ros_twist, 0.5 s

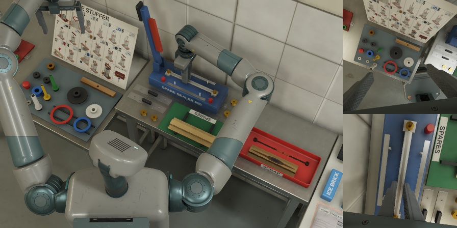R 669 -224 898, 0 0 -100, -87 50 0, 16. L 681 231 1192, 0 0 -100, 0 -100 0, 128. Base. Camera -488 -181 2447, 53 1 -85, 0 -100 -2

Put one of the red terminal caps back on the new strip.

right_twist: {linear: {x: 0.003, y: 0.057, z: 0.061}, angular: {x: 0.21, y: -0.13, z: 0.00}}
right_gripper: {position: 0.016}
left_twist: {linear: {x: 0.000, y: 0.000, z: 0.000}, angular: {x: 0.00, y: 0.00, z: 0.00}}
left_gripper: {position: 0.128}
cmd_vel: {linear: {x: 0.000, y: 0.000}, angular: {z: 0.000}}
